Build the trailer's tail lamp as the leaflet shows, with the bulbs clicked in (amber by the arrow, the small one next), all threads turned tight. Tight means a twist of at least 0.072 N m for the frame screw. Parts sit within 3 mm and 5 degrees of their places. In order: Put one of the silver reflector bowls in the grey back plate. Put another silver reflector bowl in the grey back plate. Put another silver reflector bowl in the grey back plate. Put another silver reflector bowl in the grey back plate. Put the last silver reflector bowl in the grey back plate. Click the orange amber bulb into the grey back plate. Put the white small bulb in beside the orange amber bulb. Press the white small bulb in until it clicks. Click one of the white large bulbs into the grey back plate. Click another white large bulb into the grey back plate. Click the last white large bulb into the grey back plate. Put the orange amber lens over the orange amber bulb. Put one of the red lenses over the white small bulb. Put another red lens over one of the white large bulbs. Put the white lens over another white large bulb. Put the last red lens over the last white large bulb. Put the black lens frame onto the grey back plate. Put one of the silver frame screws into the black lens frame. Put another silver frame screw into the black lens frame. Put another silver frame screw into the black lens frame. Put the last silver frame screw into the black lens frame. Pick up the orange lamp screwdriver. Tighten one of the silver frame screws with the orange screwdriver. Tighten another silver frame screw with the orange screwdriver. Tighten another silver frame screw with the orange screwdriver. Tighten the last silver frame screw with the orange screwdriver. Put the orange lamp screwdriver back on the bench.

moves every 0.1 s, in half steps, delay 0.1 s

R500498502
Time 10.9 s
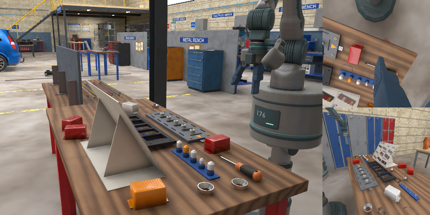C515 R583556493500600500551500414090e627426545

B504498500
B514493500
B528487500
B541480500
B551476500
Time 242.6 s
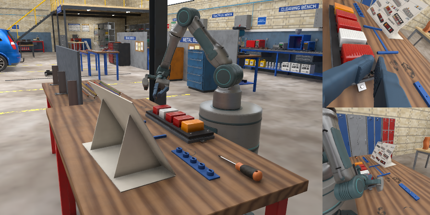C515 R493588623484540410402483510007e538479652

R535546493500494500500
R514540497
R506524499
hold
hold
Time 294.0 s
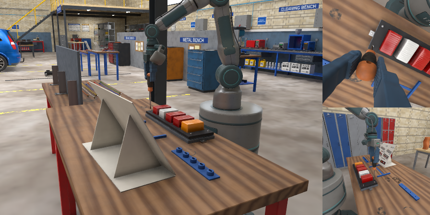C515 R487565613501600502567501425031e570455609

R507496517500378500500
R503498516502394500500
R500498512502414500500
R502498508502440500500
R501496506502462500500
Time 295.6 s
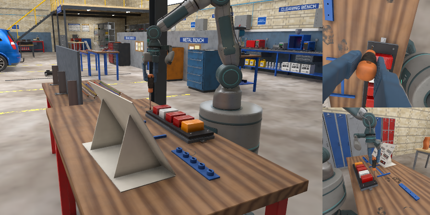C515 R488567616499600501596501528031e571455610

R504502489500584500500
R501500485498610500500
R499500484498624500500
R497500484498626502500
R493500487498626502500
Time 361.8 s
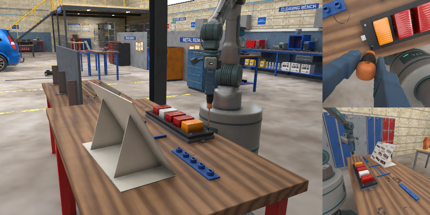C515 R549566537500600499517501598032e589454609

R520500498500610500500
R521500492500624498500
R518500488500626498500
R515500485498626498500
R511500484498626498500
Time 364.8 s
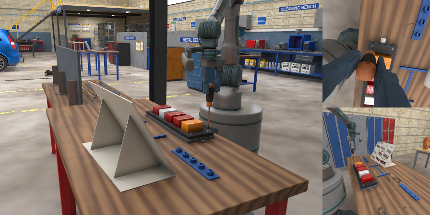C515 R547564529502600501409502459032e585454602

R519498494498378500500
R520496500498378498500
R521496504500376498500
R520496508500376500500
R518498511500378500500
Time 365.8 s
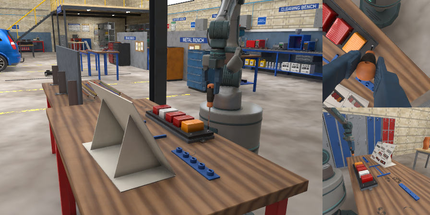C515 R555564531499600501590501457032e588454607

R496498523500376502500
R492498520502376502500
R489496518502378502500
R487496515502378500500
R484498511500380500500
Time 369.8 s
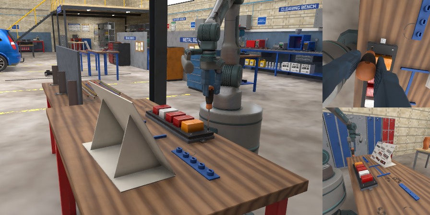C515 R546566530502600499402502480032e585454601

R499498515502572500500
R502492508502540500500
R500488502500512500500
R502484498502486500500
R501486496500464500500
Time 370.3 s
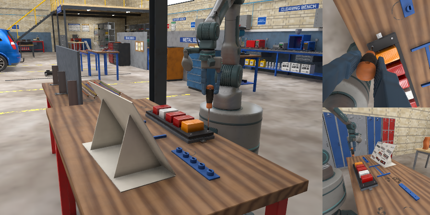C515 R545565532502600499403502523032e586454604

R504492491500430500500
R508496488500398500500
R511498486500380500500
R514498487500378500500
R517498491498378500500
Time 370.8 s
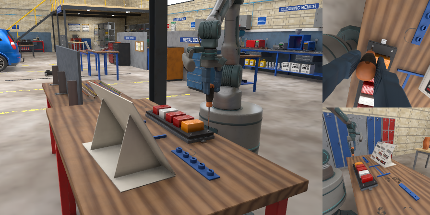C515 R547564528502600501420502440032e585454601

R519496494498378500500
R522496500500378500500
R521496504500378500500
R520498508500378498500
R516498511500376498500
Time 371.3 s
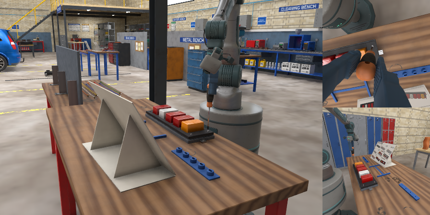C515 R552564527500600502504502400032e586454602

R515498515500376500500
R514496518500376500500
R510496520502378500500
R504498522502378502500
R500498522500378502500
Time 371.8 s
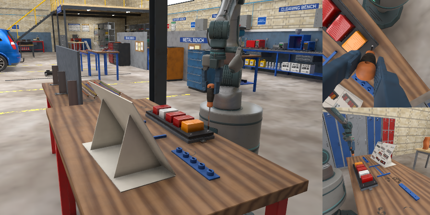C515 R555564531499600501590501456032e587454606

R498496523500376500500
R494496520502376500500
R489498516502376502500
R484498513500378502500
R484498513500380502500
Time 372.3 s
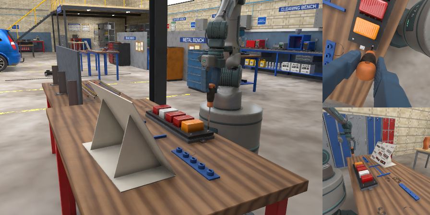C515 R553564535498600500581501559032e589454610

R485498509500394502500
R487498505502412502500
R490496502502440502500
R496496501500462500500
R500498502498482500500
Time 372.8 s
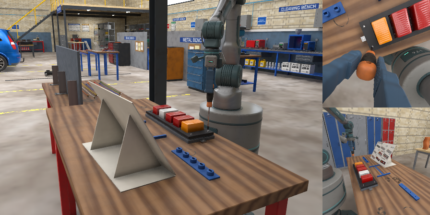C515 R549564536499600499518501598031e589454610

hold
hold
R500496502500500500500
hold
hold
R501502504
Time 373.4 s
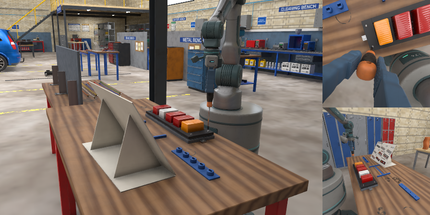C515 R549564536499600498512502599031e589454610

R501506504
R501508504
R503508504500504500500
R507506505500522500500
R511504504500548500500
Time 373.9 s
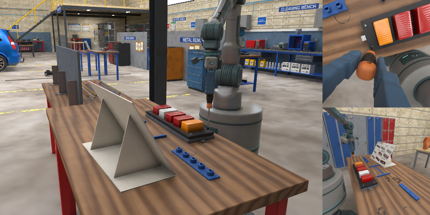C515 R549566537499600499514501599031e589454610

R516500501500582500500
R520500496500608500500
R521500492500622498500
R518500488498626498500
R513500483498626498500
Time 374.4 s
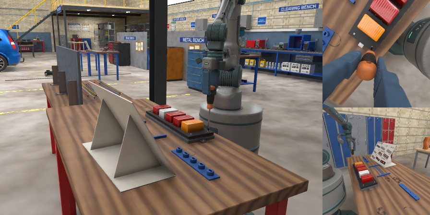C515 R553566536498600500583502556031e589454609

R509500482498626498500
R504500481498626498500
R499500482496626501500
R495500483498626500500
R489500484498626500500
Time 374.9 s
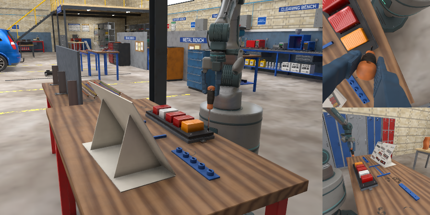C515 R555566531500600502592501461031e587454605

R486500489498626500500
R484500493498626502500
R483500497499626504500
R480500500500626502500
R478500504500626502500
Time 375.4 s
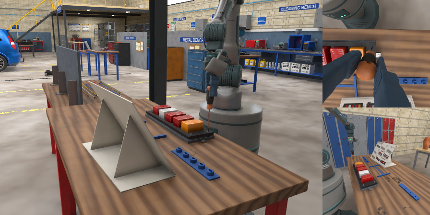C515 R552566528502600501507501400031e585454601

R480500510502626502500
R483500516502626502500
R485500519502626502500
R490500520502626502500
R494500522502622500500
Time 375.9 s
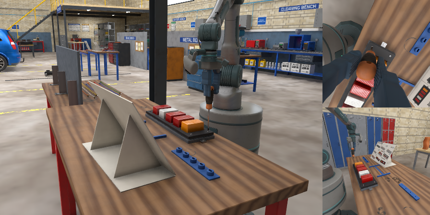C515 R547566529502600498414501449031e585454602

R497500517502600500500
R498498513504572499500
R499492504504540499500
R500486500502512500500
R502482498500486500500
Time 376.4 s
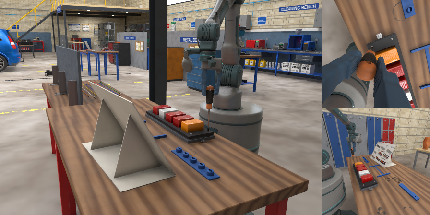C515 R546566532501600498403501524031e586454604

R502482498500464500500
R505492493500430500500
R506496487500398500500
R510498486500382500500
R514498487500378500500
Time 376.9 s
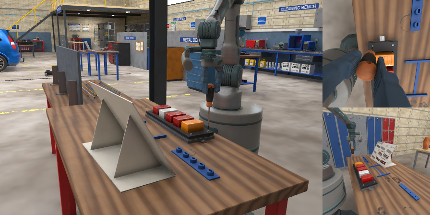C515 R546564529502600500405501468031e585454602

R517498491500378500500
R519498494500378500500
R520496500498378500500
R519496504498376498500
R520496508500376498500
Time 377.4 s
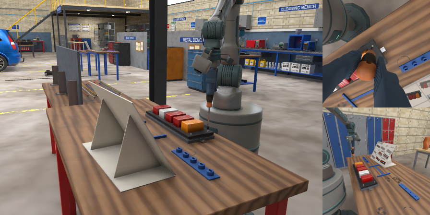C515 R550564527501600501472501404031e585454602

R518498511502378500500
R515498513500378500500
R511498516500376500500
R508496519500376500500
R506496521502378500500
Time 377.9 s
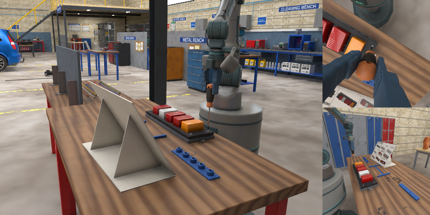C515 R554564530500600501572501431031e587454605

R502498522502378500500
R498498521500376500500
R492498520500376500500
R489496518500376502500
R487498515500378502500
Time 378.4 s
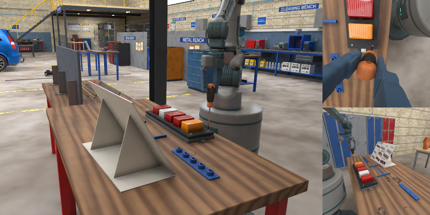C515 R553564535499600501591500541031e589454610

R486496511500380502500
R485498507502394502500
R487498505500412502500
R493498503500440502500
R496496503500464502500
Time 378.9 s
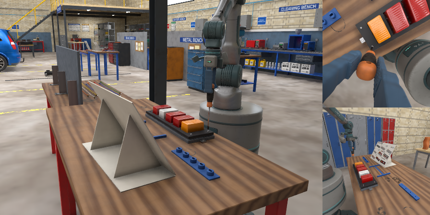C515 R550564536499600500529501596031e589454610

R500496502500482500500
hold
R500498502
hold
hold
R500502502
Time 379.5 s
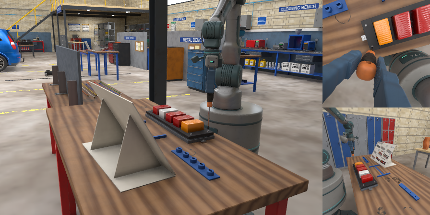C515 R549564536499600499512501599031e589454610

R500506502
R500510502
R503508504500502500500
R507506505498522500500
R511502506498548500500
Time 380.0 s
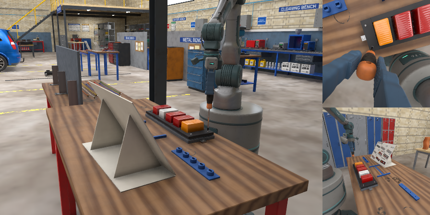C515 R549566536499600499512501599031e589454609

R515500503500576500500
R516500499500596500500
R517500495500608498500
R517500491500610498500
R512500489500598498500
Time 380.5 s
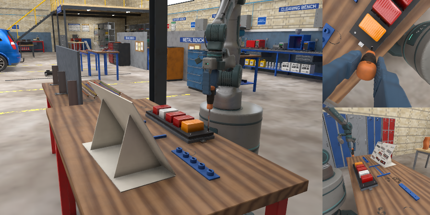C515 R553566536498600500578502563031e589454609

R508500490500584498500
R506500491498576498500
R506500491498572500500
R505500493498556500500
R501500496498538500500
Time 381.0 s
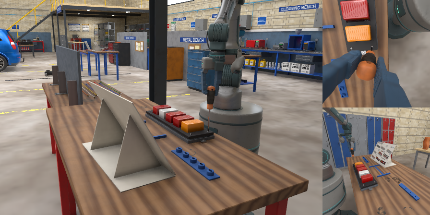C515 R555566533499600502600501498031e588454606

R500500498498528500500
R500500498498526500500
R502500498498526500500
R500500498498526500500
R500500498498526500500
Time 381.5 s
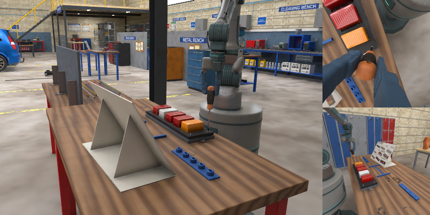C515 R555566532499600502597501475031e587454605

R500500498498526500500
R500500498498526500500
R500500498498526500500
R500500498498526500500
R500500498500528500500
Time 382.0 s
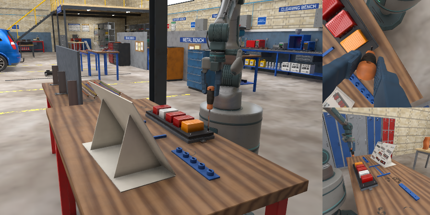C515 R555566531500600502590501457031e587454605

R500500498500528500500
R498500498498526500500
R498500500498526502500
R498500498498526502500
R500498502500498500500
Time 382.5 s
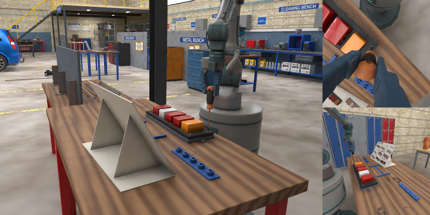C515 R554566530500600502579501438031e587454604

hold
hold
hold
hold
R500498502500512500500
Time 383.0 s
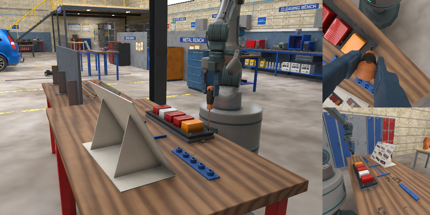C515 R554566530500600502579501439031e586454604

R500500500500524500500
R500500500500532500500
R500500500500532500500
R500500502500522500500
R500500502
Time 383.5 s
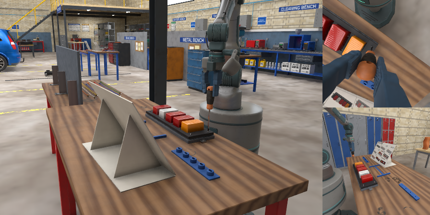C515 R554566529501600502565501424031e586454603

R500500502500504500500
hold
R501500504
hold
hold
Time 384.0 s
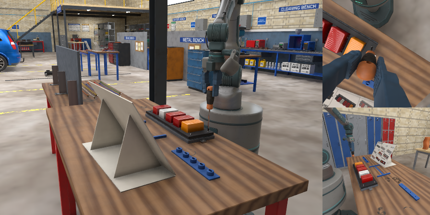C515 R554566529501600501564501424031e586454603

R501500504500494500500
R501494504500484500500
R501474504500482500500
R500450508500484502500
R486434535500476500500
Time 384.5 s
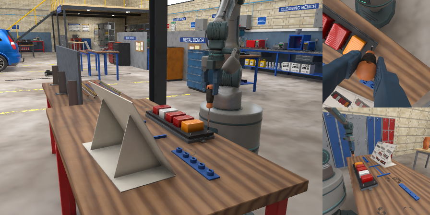C515 R554564530501600501571500430031e587454604

R471436569500464500500
R452454601500454500500
R443476619502446502500
R441490626502440502500
R441496627502436502500
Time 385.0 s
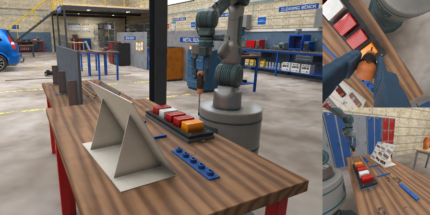C515 R544553550501600500592499460031e596454619

R441498627503434504500
R441498627505430503500
R439498628505430503500
R439500628505430503500
R441500627505430503500
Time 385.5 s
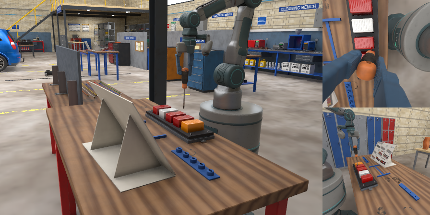C515 R529552581500600499598500518031e609456620

R441500627505430503500
R439500628505434503500
R439502628505438503500
R442504623506444501500
R449508614506450501500
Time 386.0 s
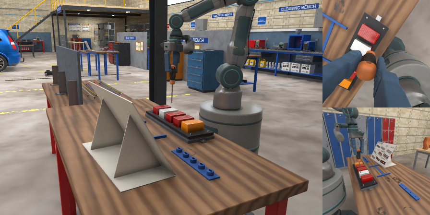C515 R513553615499600498569502572031e601454608

R461520591504460501500
R472532566502470502500
R486536535502482502500
R496532513502490502500
R502520502
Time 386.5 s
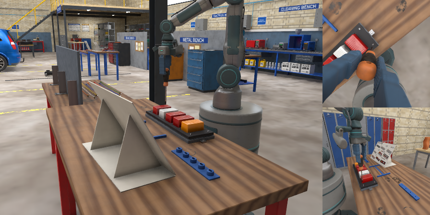C515 R506559629499600499551501586031e590454609

hold
hold
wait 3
R504498497
hold
R504498497
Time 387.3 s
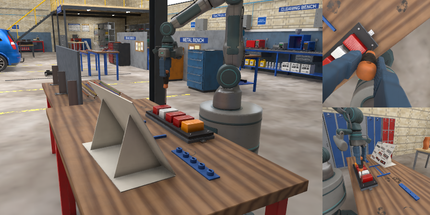C515 R506561629499600500550501587031e589454609

hold
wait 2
R496504503
R491510504
R493512503
R498510500
